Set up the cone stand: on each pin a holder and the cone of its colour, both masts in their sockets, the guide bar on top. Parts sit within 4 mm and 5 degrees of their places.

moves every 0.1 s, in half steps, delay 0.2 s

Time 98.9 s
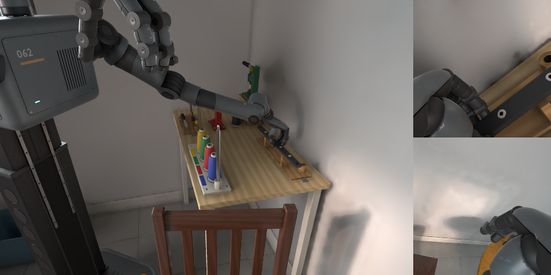C528 R474513331500600500593500464096t517487622i529606623m506607625r482607621e375495298 L575638498500600500403500477018t517472623i525438625m506437625r486438621e464568492

L455418480
L445418473
L438420467498502500500
L434422465
L430426466500504502500
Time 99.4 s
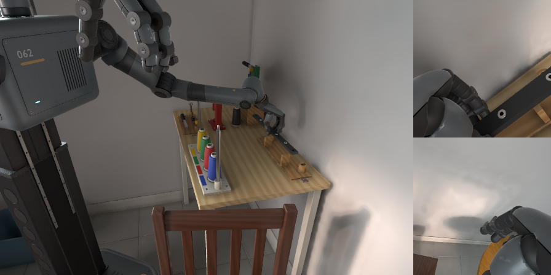C528 R474513331500600500593500464096t517487622i529606623m506607625r482607621e375495298 L567618494501600501403501477018t517472624i525438625m506437624r486438621e453572505

L428430466500504502500
L426432464
L426434462498502502500
L426436462500504502500
L424440462
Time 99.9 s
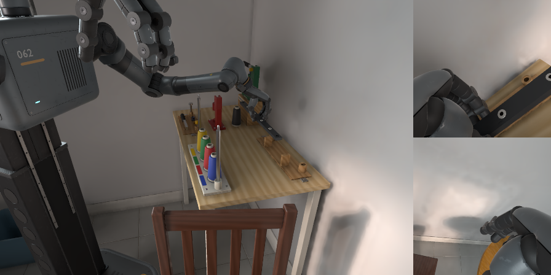C528 R474513331500600500593500464096t517487622i529606623m506607625r482607621e375495298 L550600485501600500402501479018t517472624i525438625m506437624r486438621e442574513

L428444464
L434454467e488498509
L447472473
L463492480498502502500
L477502487
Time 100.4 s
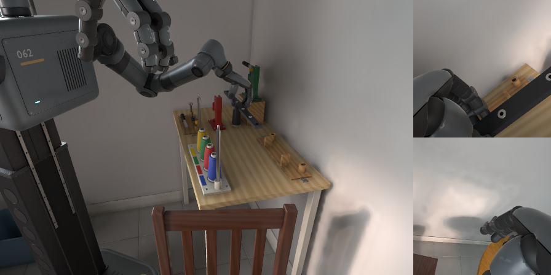C528 R474513331500600500593500464096t517487622i529606623m506607625r482607621e375495298 L528583474501600501402501481018t517472624i525438625m506437624r486438621e436574516

Lt503474491i499517493r500504498
L498500498
hold
hold
hold
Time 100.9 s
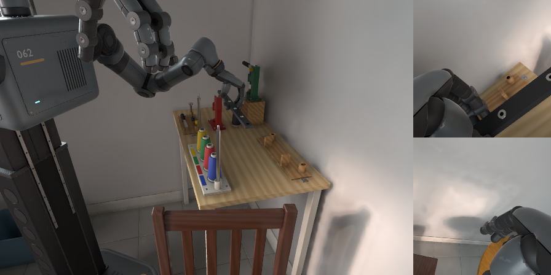C528 R474513331500600500593500464096t517487622i529606623m506607625r482607621e375495298 L523582471500600500402500482018t517473624i525438625m506438624r486438620e434575517

L500500500 B499500500
B490500500
B476500500
B461500500
B454500500
B454500500
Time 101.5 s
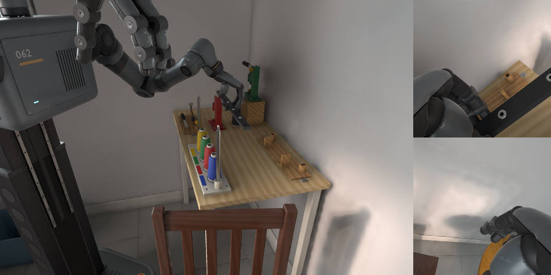C528 R473514331499600500593501464096t517487622i529606623m506607625r482607621e371495300 L521583472500600500402500482018t517473624i525438625m506438624r486438620e430575518

B464500500
B479500500
Lr500503499
hold
hold
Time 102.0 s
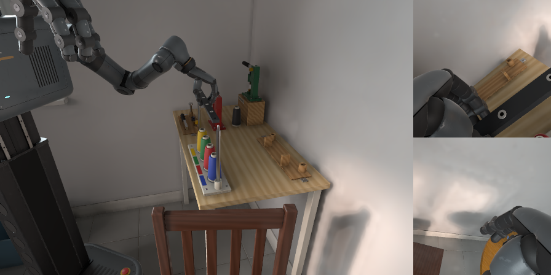C528 R448512341501600500593499464096t517487622i529606623m506607625r482607621e352495307 L497581481501600500402501482018t517473624i525438625m506438624r486438620e410575526

hold
hold
hold
hold
hold
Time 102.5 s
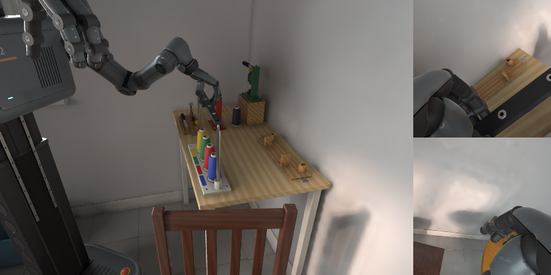C528 R452513339500600500593500464096t517487622i529606623m506607625r482607621e352495307 L500583480500600500402500482018t516473624i525438625m506438624r486438620e411575526

L502504500500498500500
L498506502
L496506504498496500500
L496506504
hold
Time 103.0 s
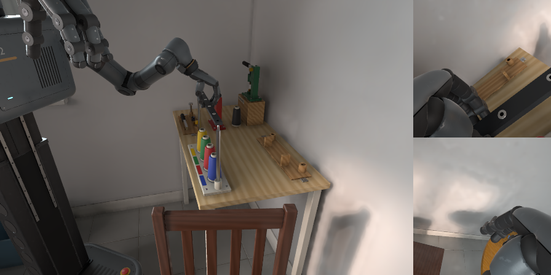C528 R452513339500600500593500464096t517487622i529606623m506607625r482607621e352495307 L500583480500600500402500481018t516473624i525438625m506438624r486438620e410575526

hold
hold
hold
hold
hold
